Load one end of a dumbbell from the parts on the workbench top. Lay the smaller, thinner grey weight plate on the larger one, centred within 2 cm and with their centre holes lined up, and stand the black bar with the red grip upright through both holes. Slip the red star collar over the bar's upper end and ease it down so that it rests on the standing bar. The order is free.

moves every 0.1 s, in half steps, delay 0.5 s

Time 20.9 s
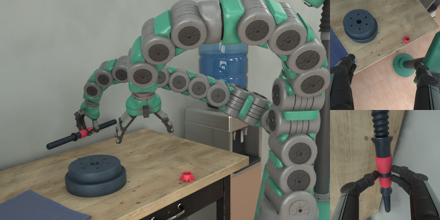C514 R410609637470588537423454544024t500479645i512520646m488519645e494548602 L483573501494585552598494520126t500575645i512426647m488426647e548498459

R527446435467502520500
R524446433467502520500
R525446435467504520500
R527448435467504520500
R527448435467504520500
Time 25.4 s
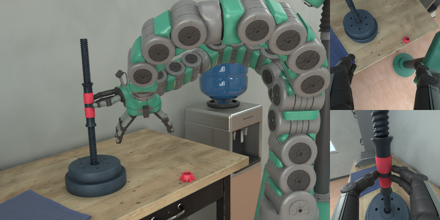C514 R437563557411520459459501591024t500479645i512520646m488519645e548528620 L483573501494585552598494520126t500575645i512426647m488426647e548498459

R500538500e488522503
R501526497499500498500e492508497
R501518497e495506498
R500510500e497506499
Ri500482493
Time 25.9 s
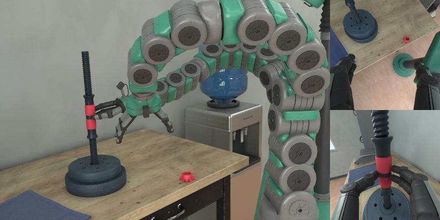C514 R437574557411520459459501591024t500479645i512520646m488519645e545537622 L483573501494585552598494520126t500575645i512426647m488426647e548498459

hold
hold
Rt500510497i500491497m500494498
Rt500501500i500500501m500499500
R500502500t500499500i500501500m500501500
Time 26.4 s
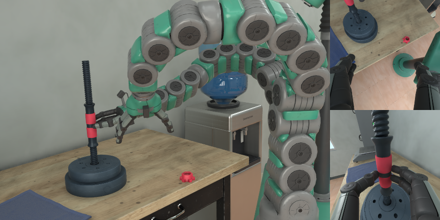C514 R437581557411520460459501591024t500479645i512520646m488519645e543541623 L483573501494585552598494520126t500575645i512426647m488426647e548498459

R499500498t500499500i500502500m500502500
Rt500498499i500502499m500503500
Rt500497500i500503500m500503500
Rt500491500i500508500m500509501
Rt500486500i500513500m500514501
Rt500488500i500512500m500513501
Rm500509500
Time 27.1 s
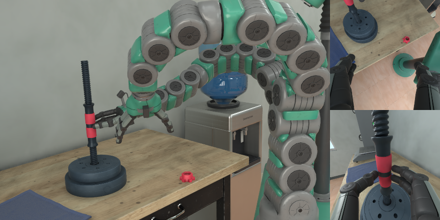C514 R437581557411520460459501591027t500477645i512522647m488520646e543540623 L483573501494585552598494520126t500575645i512426647m488426647e548498459

Rm500505500
hold
hold
hold
R516500508 L504508509503506501500t500497500i500503500m500503500
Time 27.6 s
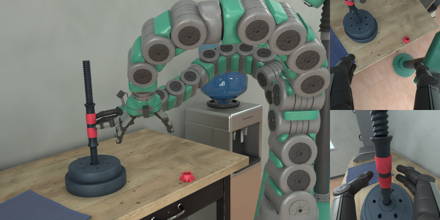C514 R437581556411520460459501591051t500465645i512533647m488532647e543540622 L483573501494585552598494520126t500575645i512426647m488426647e548498459

R535500516 L510516520505512502500t500492500i500509500m500509500
R551500524 L517526530510518502500t500488500i500512500m500512500
R563498532 L521534539512524504500t500489500i500511500m500511500
R572498537502498499500 L524540546514530503500t500491500i500511500m500511500
R571492546501496497500 L526540552515532505500t500493500i500511500m500511500
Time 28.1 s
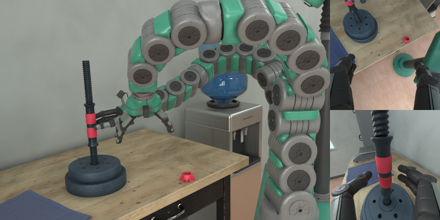C514 R437581556411520460459501591057t500462645i512537647m488537647e543540622 L483573501494585552598494520126t500575645i512426647m488426647e548498459

R570482557502490495500 L526542552515532505500t500495500i500511500m500511500
R569474571506488493500 L529544553515534505500t500495500i500511500m500511500
R569472575505486491500 L529544553517534504500t500494500i500511500m500511500
R567468576505484491500 L526542552517532504500t500492500i500511500m500511500
R565468577505484491500 L526544552515532505500t500491500i500505500m500505500
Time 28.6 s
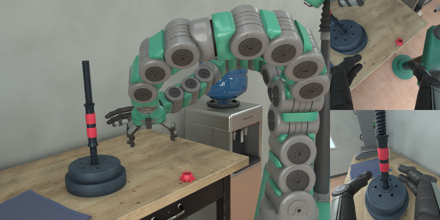C514 R454580565411520460459501591057t500462645i512537647m488537647e555539631 L489582512505579561600496497102t500560646i512442647m488442647e544505454

R566470579507484491500 L527544554515532505500t500491500i500505500m500505500
R567470578507484491500e585486536 L528544556515532505500t500491500
R566468579505486491500e579474528 L527544554515532505500t500501500
R566470579505486491500e571464518 L528546556515534505500t500491499i500510499m500510499
R566470574505484491500e561456511 L530550555514532503500t500497500i500501500m500501500
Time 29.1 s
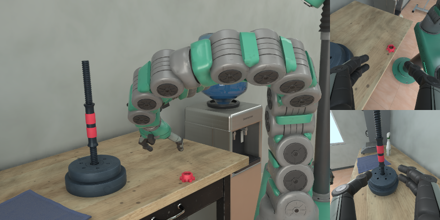C514 R472573583417527452450499586058t500462645i512537647m488537647e579536648 L497593526522570568594503467077t500551646i512458647m488458647e534518451

R558470567505486491500e548454506 L528556551512526502500t500491499i500506499m500506499e445540538
R549474555504488494500e535456501 L526558546510520502500t500500499i500496500m500496500e453532539
R535480542502492495500e521464498 L523558538505512502500t500501500
R523486529501494497500e509472496 L519554531503506503500
R513492514501496497500 L517542521
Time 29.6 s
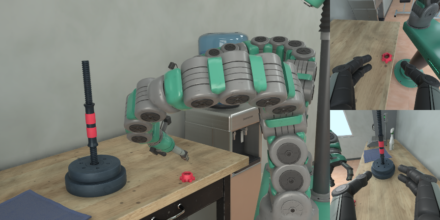C514 R490566603425536444439499579058t500462645i512537647m488537647e601531656 L505605542541561568580513441061t500542646i512464647m488464647e519531455

R507496506 L513530514
R502496504500498500500 L506520508i500499500m500499500
L502510504
L500504500
R500500500
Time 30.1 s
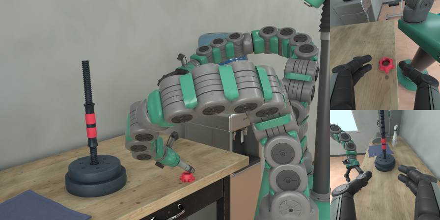C514 R501561615431540439434499575058t500462645i512537647m488537647e611521656 L511620552549557566570519431061t500540646i512462646m488462646e507542464

hold
hold
L501502502t500499500i500501500m500501500
L502506504t500492499i500506500m500506500
L504508505t500498500i500502500m500502500
L504510505t500493499i500505500m500505500
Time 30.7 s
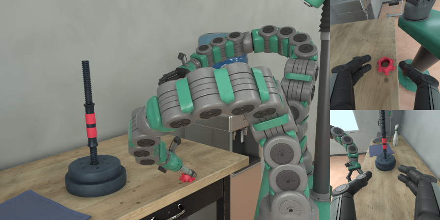C514 R501560616432541439433500574058t500462645i512537647m488537647e611520656 L513624554548557566571519432062t500540646i512461646m488461646e506545465

L504510505t500501500i500500501m500500501
L502510506i500500501m500500501
L502510506i500499500m500499500
L504510505
L504508505
L504508505
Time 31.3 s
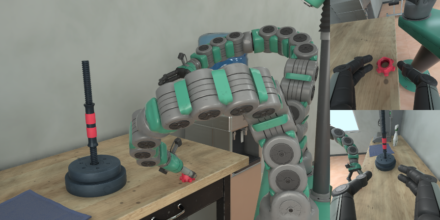C514 R501560616432541439433500574058t500462645i512537647m488537647e611520656 L513626555549557566571519432053t500535645i512465646m488465646e505546465

L504508505
L503508503
hold
hold
hold
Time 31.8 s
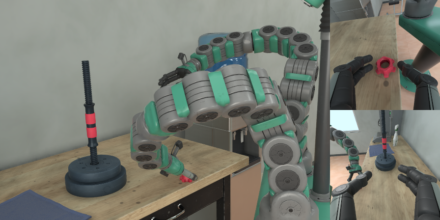C514 R501560616432541439433500574058t500462645i512537647m488537647e611520656 L514628556548557566571519432055t500537645i512465647m488465647e504548466

Lt500492500m500513500
Lm500509502
Lm500509502
Lm500510501
Lm500512500
Lm500513499
Lm500514498
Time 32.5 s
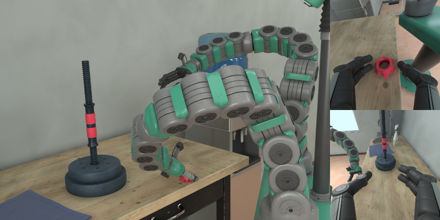C514 R501560616432541439433500574058t500462645i512537647m488537647e611520656 L515630556548557566571519432055t500537645i512465647m488465647e503549467

Lt500497500m500515497
Lt500495500
Lt500492500
Lt500488499
Lt500485498
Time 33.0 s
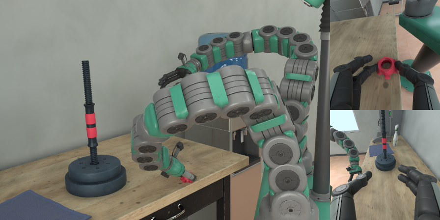C514 R501560616432541439433500574058t500462645i512537647m488537647e611520656 L515630556548557566571519432041t500530645i512465647m488479649e503549467

L500500500
L500484500
L498466501499498498500
L489446500499492498500
L480432500500484500500
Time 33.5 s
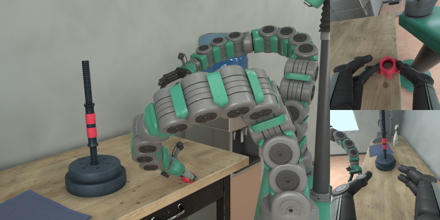C514 R501560616432541439433500574058t500462645i512537647m488537647e611520656 L515630556548557566571519432041t500532647i512465647m488482650e503549467

L467422499500474500500
L457418496500466500500
L453416496502462499500
L453414496502462499500
L453412496500462500500
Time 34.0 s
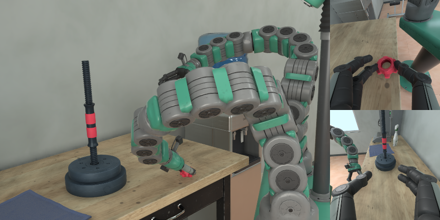C514 R501560616432541439433500574058t500462645i512537647m488537647e611520656 L514623556547558567572518433039t500528647i512465647m488479651e506544466

L454414498500462500500
L454414498501462502500
L451414497503462501500
L451414497500462500500
L454414500500462500500
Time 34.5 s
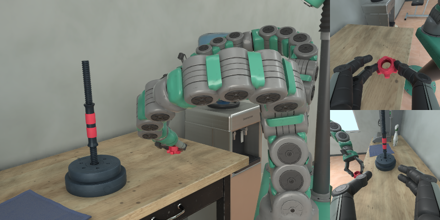C514 R501560616432541439433500574058t500462645i512537647m488537647e611520656 L502600556525558577589518458039t500528647i512465647m488479651e521529460

L457416501500464500500
L454414500503462501500
L452412499503462501500
L452412499501462502500
L454414500500462500500
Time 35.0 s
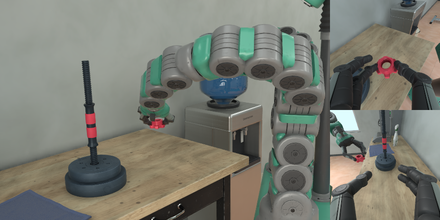C514 R501560616432541439433500574058t500462645i512537647m488537647e611520656 L489577555497559581598518491039t500528647i512465647m488479651e537513462

L454416500500462500500
L452414499501462502500
L454416500501462502500
L454414500501462502500
L450414499499462503500
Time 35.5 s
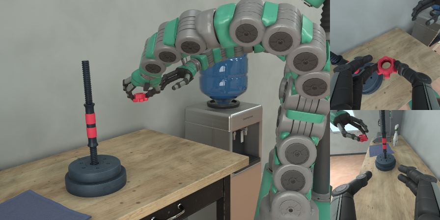C514 R501560616432541439433500574058t500462645i512537647m488537647e611520656 L475553555470559575595518524039t500528647i512465647m488479651e551498472

L445418499501464502500
L442426501501468502500
L435446499501476502500
L428472498501484502500
L424494495
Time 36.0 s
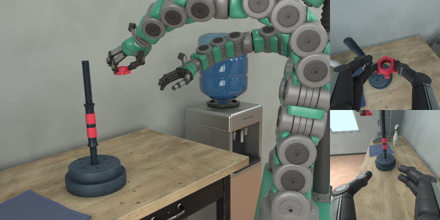C514 R501560616432541439433500574058t500462645i512537647m488537647e611520656 L462530554446560559581518556039t500528647i512465647m488479651e560486493

L428502493
L446514495
L467520499
L487516501
L497512499
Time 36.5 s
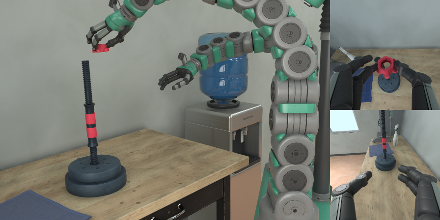C514 R501560616432541439433500574058t500462645i512537647m488537647e611520656 L446513554433560543564519574039t500528647i512465647m488479651e553484510

hold
hold
hold
L501502502
L503506503496500500500
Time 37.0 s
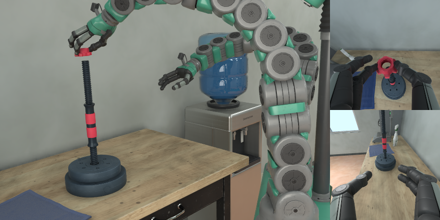C514 R501560616432541439433500574058t500462645i512537647m488537647e611520656 L433516554432559543564519575039t500528647i512465647m488479651e542486509

L505510502494500500500
L504510500
L503508501
L500506500
L500504500
L500504500
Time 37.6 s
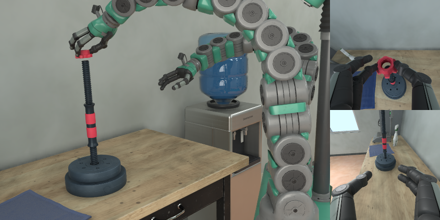C514 R501560616432541439433500574058t500462645i512537647m488537647e611520656 L434518554432560542564521574039t500528647i512465647m488479651e542486510

L500504500
L500506500
L500506500
hold
hold
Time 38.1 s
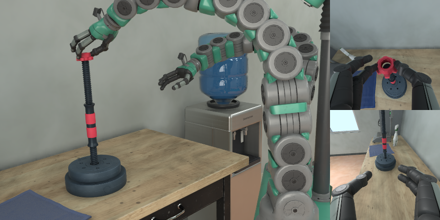C514 R501560616432541439433500574058t500462645i512537647m488537647e611520656 L434520554432560541564521574039t500528647i512465647m488479651e543486511

hold
L500504500
L500506500
L498508501
L498510501
L500500500t500502499
Lt500505498
Lt500505497
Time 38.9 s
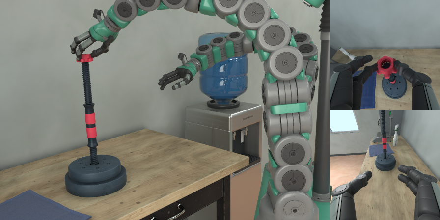C514 R501560616432541439433500574058t500462645i512537647m488537647e611520656 L435521554432560541564521574039t500528647i512465647m488479651e544487511

Lt500501496
Lt500495497
Lt500489498
Lt500492500m500505499
Lt500499500m500502499
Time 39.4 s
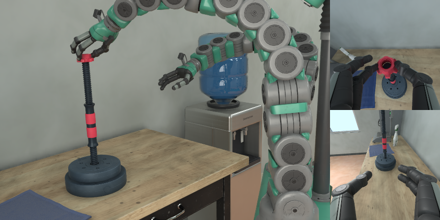C514 R501560616432541439433500574058t500462645i512537647m488537647e611520656 L435521554432560541564521574041t500531646i512465647m488482650e544487510

Lt500503500i500499500m500501499
Lt500504500i500498500m500500499
Lt500504500i500497500m500499500
Lt500504500i500496500m500498500
Lt500508501i500493500m500492499
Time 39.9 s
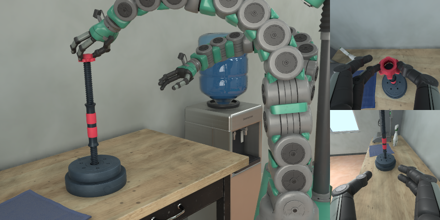C514 R501560616432541439433500574058t500462645i512537647m488537647e611520656 L434521554432560541564522574042t500534644i512465647m488484649e544487511

Lt500511501i500490500m500484498
Lt500508501i500493500m500481498
Lt500503501i500497500m500480499
Lt500499501i500501500
Lt500497501i500503500
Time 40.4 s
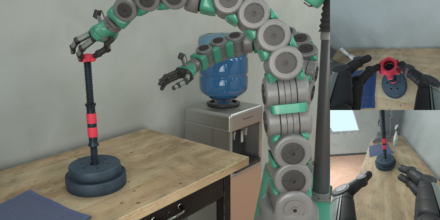C514 R501560616432541439433500574058t500462645i512537647m488537647e611520656 L434521554432560541564521574050t500539644i512462647m488483649e543487511

L504498498t500496500i500504500
L514496492i500503500
L526496485
L535496479
L543496473
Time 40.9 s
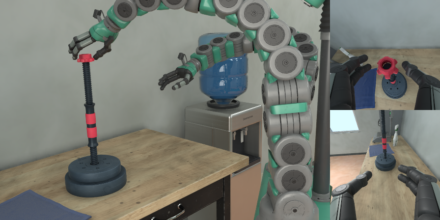C514 R501560616432541439433500574058t500462645i512537647m488537647e611520656 L434521554432560541564521574072t500547645i512454647m488461647e544487511

L555498466
L566496461
L573496456
L576496453
L565494460
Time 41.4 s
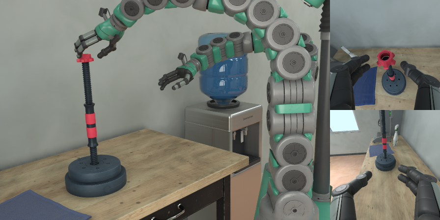C514 R501560616432541439433500574058t500462645i512537647m488537647e611520656 L440520550431560542564522574069t500543645i512458647m488458647e549485508

L551498468
L536500478
L522500486
L512498493
L505496496
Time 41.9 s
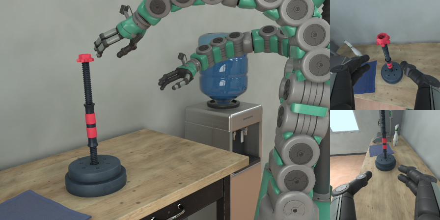C514 R501560616432540439433500574058t500462645i512537647m488537647e611521656 L459519539431559542564522574069t500543645i512458647m488458647e567484500

hold
hold
L500500500
hold
hold
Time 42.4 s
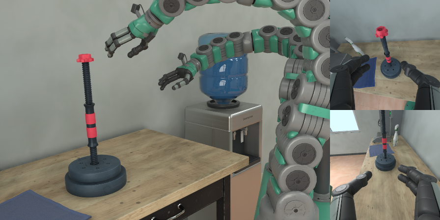C514 R501560616432540439433500574058t500462645i512537647m488537647e611520656 L466519535432560542564521574069t500543645i512458647m488458647e576483496

hold
hold
hold
hold
hold
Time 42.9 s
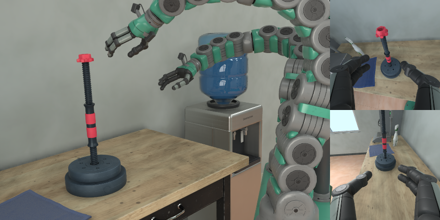C514 R501560616432541439433500574058t500462645i512537647m488537647e611520656 L466519534432560541564521574069t500543645i512458647m488458647e576483496

hold
hold
hold
hold
hold
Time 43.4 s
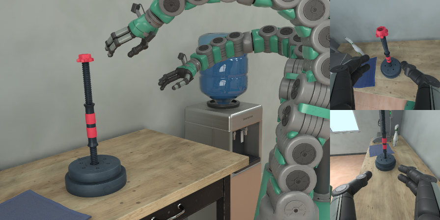C514 R501560616432541439433500574058t500462645i512537647m488537647e611520656 L466519534432560541564521574069t500543645i512458647m488458647e576483496

done
